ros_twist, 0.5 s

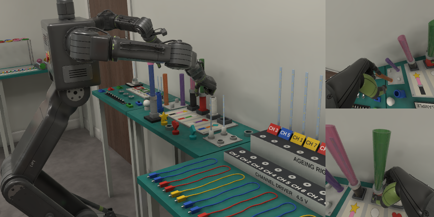R 607 32 859, -1 54 -84, 100 0 -1, 24, tips 15 20 124, 15 74 126, 7 44 74, -10 40 66, -21 39 59. L 478 199 986, 0 0 -100, -86 -51 0, 20, tips 15 -22 124, 15 -72 125, 7 -44 74, -10 -40 66, -21 -39 60. Base. Camera -184 -1518 1352, 34 89 -31, 93 -37 -6

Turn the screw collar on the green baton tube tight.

right_twist: {linear: {x: 0.000, y: 0.001, z: 0.001}, angular: {x: 0.00, y: -0.01, z: -0.07}}
right_gripper: {position: 0.004}
right_thumb: {thumb_x: 0.001, thumb_y: 0.017, thumb_z: -0.002}
right_index: {index_x: 0.002, index_y: -0.020, index_z: -0.004}
right_middle: {middle_x: 0.000, middle_y: 0.000, middle_z: 0.000}
right_ring: {ring_x: 0.000, ring_y: 0.001, ring_z: -0.002}
right_little: {little_x: 0.000, little_y: 0.000, little_z: -0.002}
left_twist: {linear: {x: 0.000, y: 0.001, z: 0.000}, angular: {x: 0.00, y: 0.00, z: 0.00}}
left_gripper: {position: 0.020}
left_thumb: {thumb_x: 0.000, thumb_y: 0.000, thumb_z: 0.000}
left_index: {index_x: 0.000, index_y: 0.000, index_z: 0.000}
left_middle: {middle_x: 0.000, middle_y: 0.000, middle_z: 0.000}
left_ring: {ring_x: 0.000, ring_y: 0.000, ring_z: 0.000}
left_little: {little_x: 0.000, little_y: 0.000, little_z: 0.000}
cmd_vel: {linear: {x: 0.000, y: 0.000}, angular: {z: 0.000}}
